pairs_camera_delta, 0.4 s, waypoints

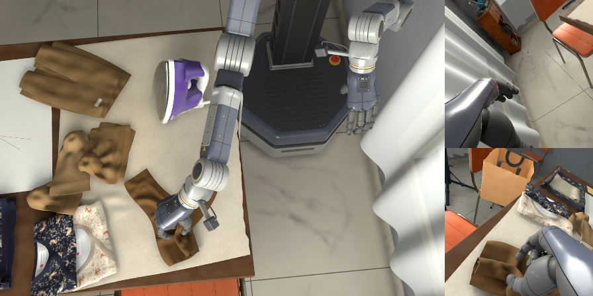R -119 220 1283, 6 57 82, -96 26 -11, 14, tips 15 26 124, 15 67 125, 6 43 74, -10 40 65, -21 39 59. L 326 -98 1303, 0 35 94, -9 -93 35, 96, tips 15 12 123, 21 -106 124, 4 -106 125, -13 -107 122, -28 -104 102. Camera 1320, 0 -35 -94

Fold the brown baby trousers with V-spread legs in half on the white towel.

R: position x=+0 y=-2 z=-6 grip=+1 thumb thumb_x=+0 thumb_y=+0 thumb_z=+0 index index_x=+0 index_y=+0 index_z=+0 middle middle_x=+0 middle_y=+0 middle_z=+0 ring ring_x=+0 ring_y=+0 ring_z=+0 little little_x=+0 little_y=+0 little_z=+0 | L: position x=+0 y=-2 z=-5 middle middle_x=+0 middle_y=+0 middle_z=+0
